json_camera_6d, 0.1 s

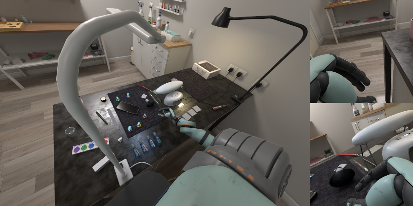R 31 62 669, -92 5 39, 24 -70 67, 7, tips 13 25 104, 13 53 105, 5 37 62. L -506 290 288, 28 25 93, 76 53 -37, 17, tips 13 -24 104, 20 -54 105, 6 -54 106. Base. Head -40 41. Camera 578, 11 -66 -74
{"right": {"position": [0.031, 0.062, 0.669], "rotation": [-0.308, -0.710, -0.633, 0.240, -0.702, 0.670], "gripper": 0.007, "thumb": [0.013, 0.025, 0.104], "index": [0.013, 0.053, 0.105], "middle": [0.005, 0.037, 0.062]}, "left": {"position": [-0.506, 0.290, 0.288], "rotation": [0.587, -0.809, 0.039, 0.760, 0.534, -0.370], "gripper": 0.017, "thumb": [0.013, -0.024, 0.104], "index": [0.020, -0.054, 0.105], "middle": [0.006, -0.054, 0.106]}, "base": [0.000, 0.000, 0.000], "head": [-0.706, 0.711]}

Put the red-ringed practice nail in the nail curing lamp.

{"right": {"position": [0.006, 0.070, 0.659], "rotation": [-0.315, -0.673, -0.669, 0.117, -0.727, 0.676], "gripper": 0.010, "thumb": [0.013, 0.023, 0.105], "index": [0.013, 0.056, 0.105], "middle": [0.005, 0.037, 0.062]}, "left": {"position": [-0.505, 0.290, 0.288], "rotation": [0.586, -0.809, 0.038, 0.761, 0.534, -0.370], "gripper": 0.017, "thumb": [0.013, -0.024, 0.104], "index": [0.020, -0.054, 0.105], "middle": [0.006, -0.055, 0.105]}, "base": [0.000, 0.000, 0.000], "head": [-0.703, 0.711]}
